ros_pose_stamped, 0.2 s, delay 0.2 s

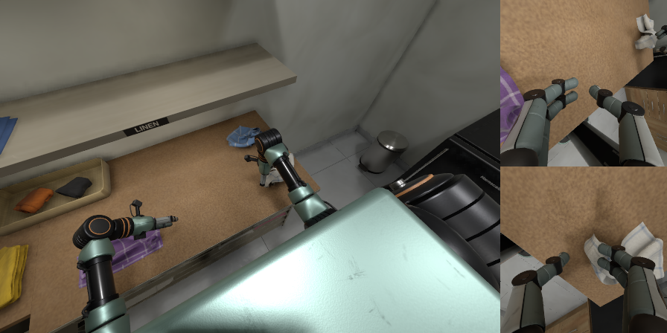R 463 -287 893, 1 -1 -100, 77 -63 2, 42, tips 0 -30 145, 12 29 147, -12 29 147. L 460 113 901, 11 -63 -77, -37 -74 55, 16, tips 0 17 145, 12 -16 146, -12 -16 147. Base. Head -28 55. Camera 117 -34 1586, 50 -27 -82, -47 -88 0
right_pose: {position: {x: 0.4627, y: -0.2866, z: 0.8935}, orientation: {x: 0.904, y: 0.428, z: 0.005, w: 0.007}}
right_gripper: {position: 0.0416}
right_thumb: {thumb_x: 0.0000, thumb_y: -0.0300, thumb_z: 0.1454}
right_index: {index_x: 0.0115, index_y: 0.0289, index_z: 0.1466}
right_middle: {middle_x: -0.0115, middle_y: 0.0286, middle_z: 0.1466}
left_pose: {position: {x: 0.4601, y: 0.1133, z: 0.9007}, orientation: {x: 0.926, y: -0.161, z: 0.117, w: 0.320}}
left_gripper: {position: 0.0157}
left_thumb: {thumb_x: 0.0000, thumb_y: 0.0169, thumb_z: 0.1453}
left_index: {index_x: 0.0115, index_y: -0.0159, index_z: 0.1462}
left_middle: {middle_x: -0.0115, middle_y: -0.0160, middle_z: 0.1466}
base: {forward: 0.0000, left: 0.0000, turn_left: 0.000}
head: {pan: -0.490, tilt: 0.961}

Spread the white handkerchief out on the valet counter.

right_pose: {position: {x: 0.4684, y: -0.2976, z: 0.8890}, orientation: {x: 0.957, y: 0.292, z: 0.002, w: 0.007}}
right_gripper: {position: 0.0421}
right_index: {index_x: 0.0115, index_y: 0.0290, index_z: 0.1466}
right_middle: {middle_x: -0.0115, middle_y: 0.0287, middle_z: 0.1465}
left_pose: {position: {x: 0.4602, y: 0.1136, z: 0.9006}, orientation: {x: 0.927, y: -0.161, z: 0.117, w: 0.319}}
left_gripper: {position: 0.0163}
left_thumb: {thumb_x: 0.0000, thumb_y: 0.0174, thumb_z: 0.1454}
left_index: {index_x: 0.0115, index_y: -0.0162, index_z: 0.1463}
left_middle: {middle_x: -0.0115, middle_y: -0.0163, middle_z: 0.1463}
base: {forward: 0.0000, left: 0.0001, turn_left: 0.000}
head: {pan: -0.488, tilt: 0.960}
